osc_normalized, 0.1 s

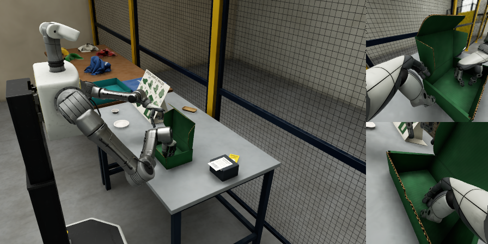R 558 -1 20, -15 4 -99, 76 64 -9, 16, tips 16 34 134, 25 68 136, 7 64 134, -11 68 131. L 601 189 125, -7 -52 -85, -92 36 -15, 58, tips 12 -13 134, 27 -87 135, 7 -88 135, -11 -43 72. Base. Camera -29 -1387 1063, 39 79 -48, 90 -44 2

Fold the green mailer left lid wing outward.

[0.000, 0.002, 0.000, 0.000, 0.000, 0.000, 0.47, 0.000, 0.000, 0.000, 0.000, 0.000, 0.000, -0.006, 0.008, 0.001, 0.000, 0.000, 0.000, 0.024, 0.074, -0.015, 0.002, 0.025, 0.003, -0.15, 0.000, 0.000, 0.000, 0.000, -0.009, 0.000, 0.000, 0.000, 0.000, 0.000, 0.000, 0.000, 0.000, 0.000, -0.001]
